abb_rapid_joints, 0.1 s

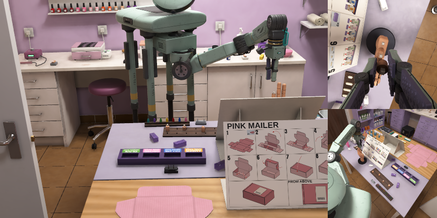R joints -51 112 71 67 75 115 85, 768 135 279, -1 -1 -100, -95 31 0, 17. Torso joints 600. Base. Camera 1973 -1147 830, -80 47 -38, 52 86 -4
MoveAbsJ [-50.7,112.0,70.8,67.2,75.0,115.4,84.5], vmax, fine, tool0;
g_MoveTo 16.7;
Set_torso [599.6];
Set_base [0.0,0.0,0.0];

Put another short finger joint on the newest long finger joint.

MoveAbsJ [-50.9,111.3,71.4,67.6,75.9,114.4,84.9], vmax, fine, tool0;
g_MoveTo 0.0;
Set_base [0.1,0.2,0.0];
